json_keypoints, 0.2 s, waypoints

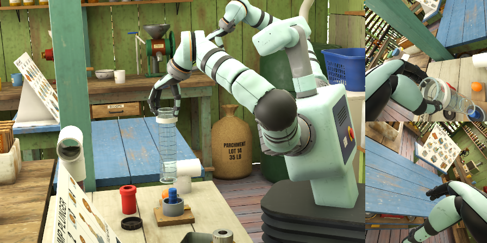R 491 -277 362, 0 0 -100, 100 0 0, 81, tips 13 -10 103, 18 89 104, 3 90 105. L 371 367 298, 1 0 -100, -99 15 -1, 40, tips 13 -13 105, 18 -66 105, 3 -65 105. Base. Camera -259 1609 601, 41 -88 -23, -91 -42 -4
{"right": {"points": [491.6, -277.5, 482.4, 441.1, -277.4, 362.4, 541.7, -277.3, 362.3], "thumb": [12.6, -10.3, 103.3], "index": [17.8, 89.0, 104.3], "middle": [3.4, 89.6, 105.3]}, "left": {"points": [370.6, 366.9, 417.7, 341.5, 371.0, 297.5, 401.3, 362.1, 297.9], "thumb": [12.9, -12.6, 104.6], "index": [17.6, -66.0, 105.2], "middle": [2.8, -65.4, 105.3]}, "base": [0.0, 0.0, 0.000]}

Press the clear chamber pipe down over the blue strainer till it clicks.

{"right": {"points": [492.9, -277.2, 481.8, 442.4, -277.2, 361.9, 543.0, -277.2, 361.8]}, "left": {"points": [357.6, 377.1, 407.0, 334.8, 380.2, 287.1, 380.1, 373.5, 287.0], "thumb": [14.8, -39.6, 97.8], "index": [17.1, -47.4, 101.1], "middle": [3.4, -55.3, 102.9]}}
